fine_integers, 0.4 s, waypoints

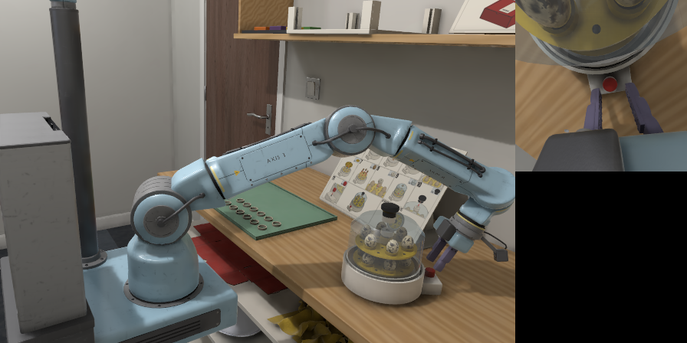R 579 -297 66, -34 24 -91, 57 82 0, 32. Base. Camera -207 -750 514, 53 80 -30, 84 -54 4
57878,-29664,6600,-8155,-26028,-1827,3217,0,0,0

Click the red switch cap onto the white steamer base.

59433,-30741,13851,-8162,-26026,-1827,6608,0,3,-1
